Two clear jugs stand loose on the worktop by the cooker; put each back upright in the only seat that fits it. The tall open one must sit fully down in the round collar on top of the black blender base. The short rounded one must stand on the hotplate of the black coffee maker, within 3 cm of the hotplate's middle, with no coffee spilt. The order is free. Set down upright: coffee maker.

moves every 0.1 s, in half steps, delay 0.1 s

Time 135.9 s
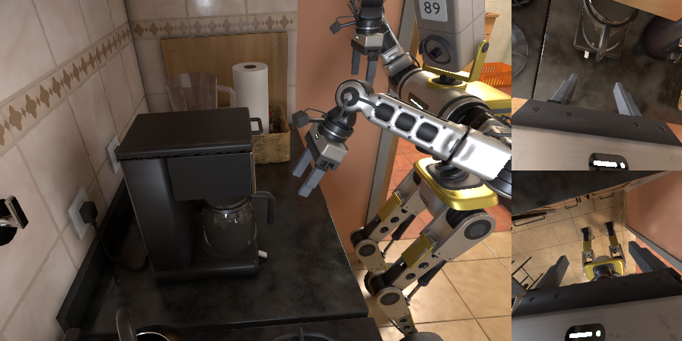C533 R573580487500600500493500600110e587537557 L521608401454589496492500600066e603579365

L514498501
hold
hold
hold
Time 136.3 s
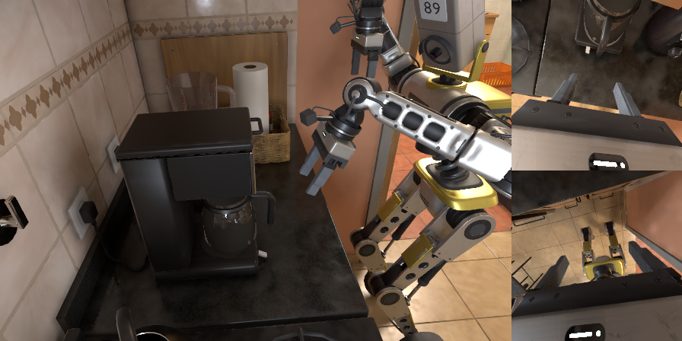C533 R573580487500600500493500600110e587537557 L524607401455589496493500600066e605579363

hold
hold
L500500500
hold
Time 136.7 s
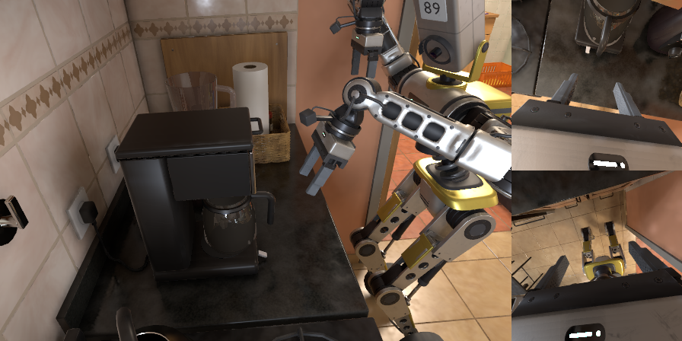C533 R573580487500600500493500600110e587537557 L524607401455589496493500600066e605579363

hold
hold
hold
hold
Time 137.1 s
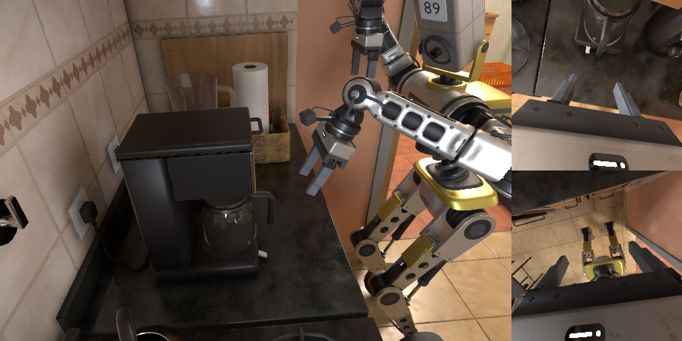C533 R573580487500600500493500600110e587537557 L524607401455589496493500600066e605579363

hold
hold
hold
hold
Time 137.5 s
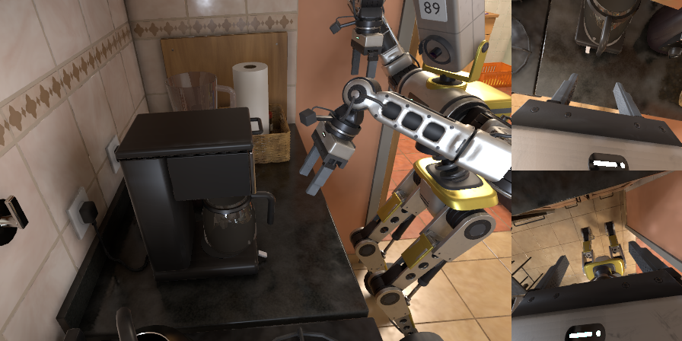C533 R573580487500600500493500600110e587537557 L524607401455589496493500600066e605579363

done
